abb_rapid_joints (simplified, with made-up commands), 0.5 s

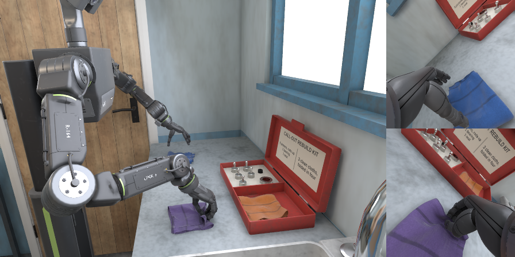R joints 5 45 -38 111 17 -61 43, 423 -216 14, -9 -1 -100, 99 9 -9, 1, tips 14 37 101, 18 50 104, 3 52 104, -10 50 102, -24 51 92. L joints 11 75 -55 131 10 -54 76, 369 277 82, 0 0 -100, -100 -1 0, 81, tips 12 11 103, 18 -89 104, 3 -89 105, -11 -90 102, -23 -87 86. Torso joints 811. Base. Camera 348 -926 514, 8 96 -28, 99 -9 -5
T_ROB_R: MoveAbsJ [5.1,44.7,-37.6,111.2,16.7,-60.6,42.6], v10, fine, tool0;
T_ROB_R: g_MoveTo 1.4;
T_ROB_R: Set_thumb [14.1,36.9,100.7];
T_ROB_R: Set_index [17.7,50.4,104.2];
T_ROB_R: Set_middle [3.3,51.6,103.9];
T_ROB_R: Set_ring [-10.3,50.3,102.4];
T_ROB_R: Set_little [-23.6,51.1,91.7];
T_ROB_L: MoveAbsJ [11.2,75.4,-54.8,130.7,10.1,-54.5,76.1], v10, fine, tool0;
T_ROB_L: g_MoveTo 80.6;
T_ROB_L: Set_thumb [12.5,10.5,102.8];
T_ROB_L: Set_index [17.6,-89.3,104.1];
T_ROB_L: Set_middle [3.2,-89.3,105.2];
T_ROB_L: Set_ring [-10.6,-90.1,102.1];
T_ROB_L: Set_little [-23.3,-87.0,86.2];
Set_torso [811.4];
Set_base [0.0,0.0,0.0];

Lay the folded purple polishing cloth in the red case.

T_ROB_R: MoveAbsJ [4.5,44.9,-37.5,111.7,16.4,-60.6,42.9], v10, fine, tool0;
T_ROB_R: g_MoveTo 5.1;
T_ROB_R: Set_thumb [13.1,32.4,103.2];
T_ROB_R: Set_index [17.9,48.3,104.3];
T_ROB_R: Set_middle [3.2,49.0,104.8];
T_ROB_R: Set_ring [-10.4,45.9,102.1];
T_ROB_R: Set_little [-23.2,47.6,91.7];
T_ROB_L: MoveAbsJ [11.2,75.4,-54.8,130.8,10.1,-54.5,76.0], v10, fine, tool0;
T_ROB_L: Set_thumb [12.5,10.6,102.8];
T_ROB_L: Set_index [17.5,-89.4,103.8];
T_ROB_L: Set_middle [3.3,-89.5,105.1];
T_ROB_L: Set_ring [-10.5,-89.9,102.5];
T_ROB_L: Set_little [-23.4,-88.4,85.9];
Set_base [0.1,-0.1,0.0];
